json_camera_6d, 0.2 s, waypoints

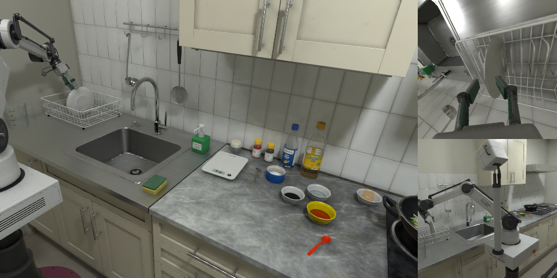R -822 -312 1656, 47 80 37, -74 12 67, 40. Base. Camera 1571, 6 -90 -44
{"arm": {"position": [-0.822, -0.312, 1.656], "rotation": [-0.490, 0.587, -0.645, -0.736, 0.117, 0.666], "gripper": 0.040}, "base": [0.000, 0.000, 0.000]}

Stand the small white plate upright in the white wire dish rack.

{"arm": {"position": [-0.832, -0.339, 1.637], "rotation": [-0.490, 0.588, -0.644, -0.736, 0.117, 0.667], "gripper": 0.040}, "base": [0.000, 0.000, 0.000]}
